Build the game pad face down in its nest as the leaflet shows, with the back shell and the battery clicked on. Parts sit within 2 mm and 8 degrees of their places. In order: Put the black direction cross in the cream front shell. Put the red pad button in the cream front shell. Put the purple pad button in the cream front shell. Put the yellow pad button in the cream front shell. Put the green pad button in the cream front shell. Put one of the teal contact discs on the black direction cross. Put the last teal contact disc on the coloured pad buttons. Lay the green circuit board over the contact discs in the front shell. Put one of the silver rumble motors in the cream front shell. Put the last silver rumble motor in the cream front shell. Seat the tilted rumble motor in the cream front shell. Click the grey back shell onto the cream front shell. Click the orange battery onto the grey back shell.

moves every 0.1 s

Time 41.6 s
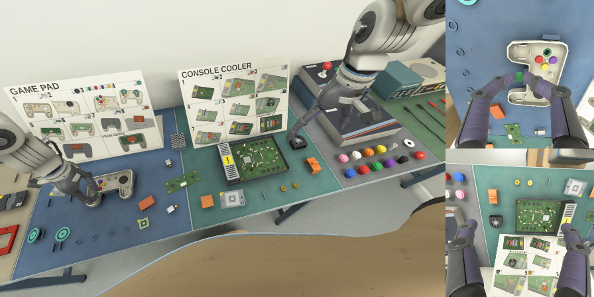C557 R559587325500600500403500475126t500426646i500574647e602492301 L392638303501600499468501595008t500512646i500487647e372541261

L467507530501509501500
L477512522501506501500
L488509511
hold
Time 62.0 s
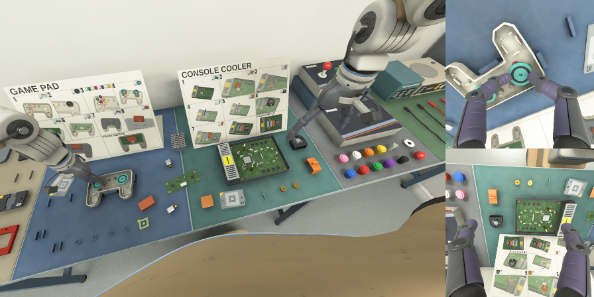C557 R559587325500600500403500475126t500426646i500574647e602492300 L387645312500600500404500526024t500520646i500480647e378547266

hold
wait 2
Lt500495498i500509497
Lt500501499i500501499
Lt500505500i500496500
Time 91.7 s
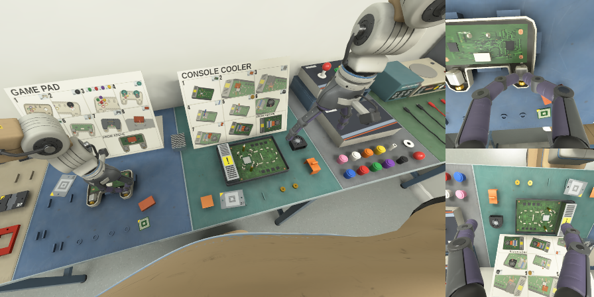C557 R559587325500600500403500475126t500426646i500574647e602492301 L411645307504600501597496525004t500512644i500491645e382540273

hold
L500499499
hold
hold
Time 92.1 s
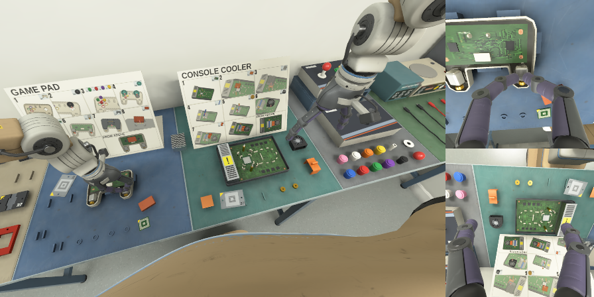C557 R559588325500600500403500475126t500426646i500574647e602492301 L411645307504600501597496525004t500512644i500491645e382540273

hold
hold
Lt500496499i500506497
Lt500502500i500497500
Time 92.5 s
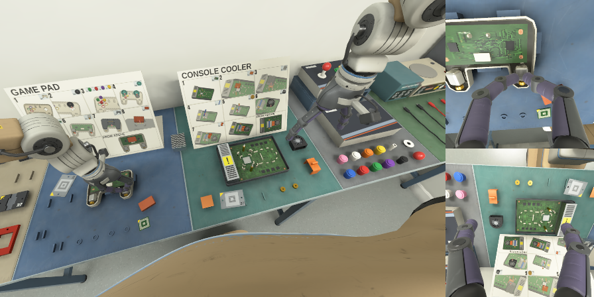C557 R559587325500600500403500475126t500426646i500574647e602492301 L411645307504600501597496525004t500512644i500491645e382540273

Lt500507502i500490502
Lt500508502i500488502
Lt500508502
Lt500505501
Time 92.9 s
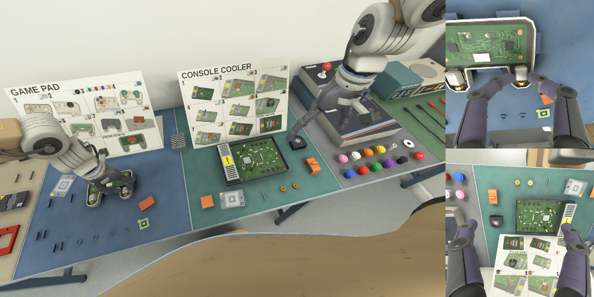C557 R559588325500600500403500475126t500426646i500574647e602492301 L411645307504600502597496525020t500520646i500484645e382540273

Lt500504501i500494502
L499498498t500501500i500494502
L499490498t500499499i500493502
L500480499i500494502
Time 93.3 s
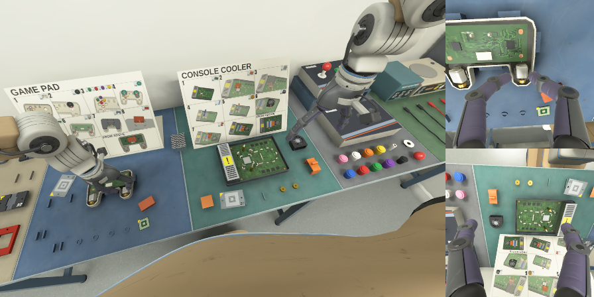C557 R559587325500600500403500475126t500426646i500574647e602492301 L411643307504600502597496525026t500522646i500478647e382539272

L501482499t500499500i500499500
L500491498i500502499
L500497499
hold
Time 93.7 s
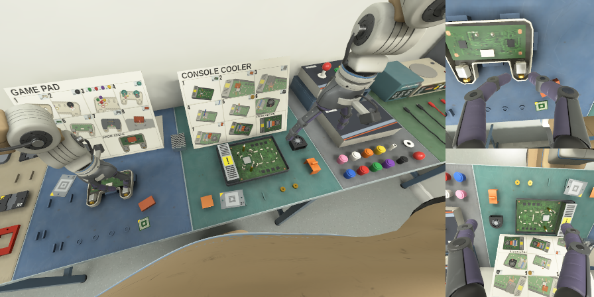C557 R559587325500600500403500475126t500426646i500574647e602492301 L411639307504600502597496525025t500521646i500479646e381536272

L499499499t500496500i500503500
L489500496t500495500i500504500
L475501492t500495500i500504500
L461502488t500495500i500504500
